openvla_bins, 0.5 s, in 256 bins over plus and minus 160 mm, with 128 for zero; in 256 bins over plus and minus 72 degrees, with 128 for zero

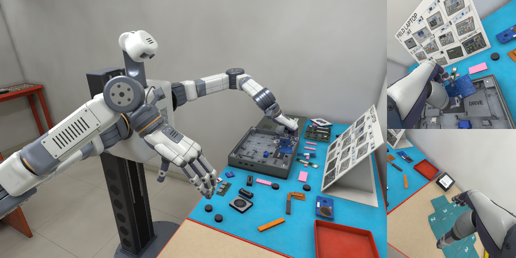R -18 115 534, 5 91 41, 94 9 -32, 96, tips 15 -12 123, 21 106 124, 4 106 125, -13 107 122, -28 104 102. L 397 62 1050, 6 89 45, -98 -4 21, 23, tips 15 -19 124, 15 -70 125, 7 -45 63, -10 -42 56, -22 -42 51. Base. Camera 628, -5 -91 -41

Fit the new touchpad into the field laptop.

128 128 128 128 128 128 255 128 128 128 128 128 128 128 128 128 128 128 128 128 128 128 133 136 183 125 150 139 23 128 128 128 128 128 128 128 128 128 128 128 128 128 128 128 128 128 128
